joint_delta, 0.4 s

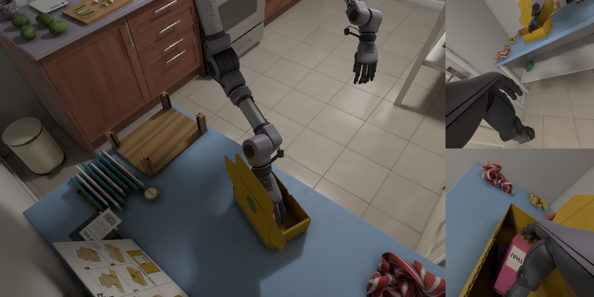R joints 15 -2 53 -20 -30 26, 557 -269 39, 5 -1 -100, 98 -21 5, 96, tips 15 -21 118, 27 115 119, 5 116 120, -17 116 116, -41 108 99. L joints -39 45 114 60 -33 -36, 271 372 126, 4 -3 -100, -79 62 -5, 68, tips 15 -5 124, 24 -88 126, 5 -88 126, -15 -89 122, -37 -88 109. Torso joints 736. Base. Camera 926 -610 963, -57 27 -78, 50 87 -6

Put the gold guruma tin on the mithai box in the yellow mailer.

R463494680549364432500t500499500i500501499m500501499r500502498l499503497 Lt500500500i500500500m500500500r500500500l500500500 B500500500
